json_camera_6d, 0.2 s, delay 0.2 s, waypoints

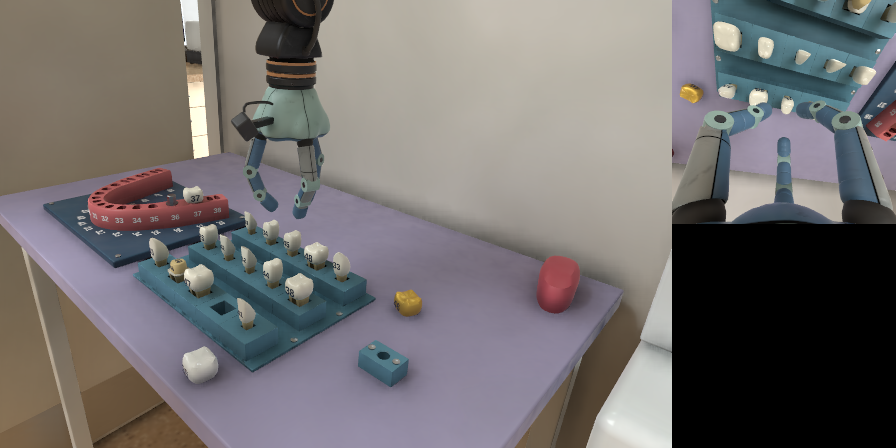R -60 -30 626, -4 91 41, -50 -37 78, 43, tips 0 -24 147, 21 12 147, -34 19 147. Base. Camera 335, 4 -92 -40
{"arm": {"position": [-0.060, -0.030, 0.626], "rotation": [-0.862, 0.173, -0.476, -0.505, -0.372, 0.779], "gripper": 0.043, "thumb": [0.000, -0.024, 0.147], "index": [0.021, 0.012, 0.147], "middle": [-0.034, 0.019, 0.147]}, "base": [0.000, 0.000, 0.000]}

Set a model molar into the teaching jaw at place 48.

{"arm": {"position": [-0.039, -0.008, 0.616], "rotation": [-0.934, 0.113, -0.339, -0.356, -0.388, 0.850], "gripper": 0.043, "thumb": [0.000, -0.025, 0.146], "index": [0.021, 0.013, 0.147], "middle": [-0.033, 0.019, 0.148]}, "base": [0.001, 0.000, 0.001]}
